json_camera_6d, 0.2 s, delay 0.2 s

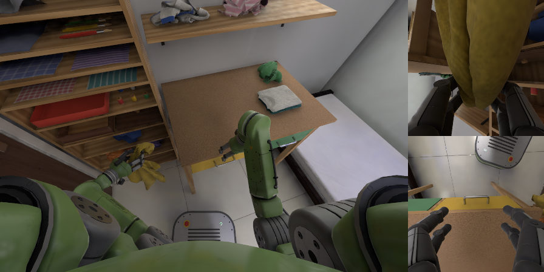R 140 74 670, -4 42 91, -96 25 -15, 100, tips 18 -58 147, 18 58 147, -18 57 147, -18 -58 147. L -319 90 733, 38 -45 81, -91 -35 23, 2, tips 19 9 146, 18 -9 146, -18 -8 146, -18 9 147. Base. Head 0 57. Camera 1521, 0 -54 -84
{"right": {"position": [0.140, 0.074, 0.670], "rotation": [0.291, 0.875, -0.388, -0.956, 0.249, -0.154], "gripper": 0.100, "thumb": [0.018, -0.058, 0.147], "index": [0.018, 0.058, 0.147], "middle": [-0.018, 0.057, 0.147], "ring": [-0.018, -0.058, 0.147]}, "left": {"position": [-0.319, 0.090, 0.733], "rotation": [-0.185, 0.820, 0.542, -0.907, -0.355, 0.227], "gripper": 0.002, "thumb": [0.019, 0.009, 0.146], "index": [0.018, -0.009, 0.146], "middle": [-0.018, -0.008, 0.146], "ring": [-0.018, 0.009, 0.147]}, "base": [0.000, 0.000, 0.000], "head": [-0.001, 1.000]}

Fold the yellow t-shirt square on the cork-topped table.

{"right": {"position": [0.140, 0.074, 0.669], "rotation": [0.291, 0.875, -0.388, -0.956, 0.249, -0.154], "gripper": 0.100, "thumb": [0.018, -0.057, 0.147], "index": [0.018, 0.058, 0.147], "middle": [-0.018, 0.057, 0.147], "ring": [-0.018, -0.058, 0.147]}, "left": {"position": [-0.318, 0.068, 0.708], "rotation": [-0.184, 0.809, 0.559, -0.899, -0.368, 0.236], "gripper": 0.000, "thumb": [0.019, -0.014, 0.132], "index": [0.018, 0.026, 0.124], "middle": [-0.018, 0.026, 0.123], "ring": [-0.018, -0.027, 0.122]}, "base": [0.000, 0.000, 0.001], "head": [-0.001, 1.000]}
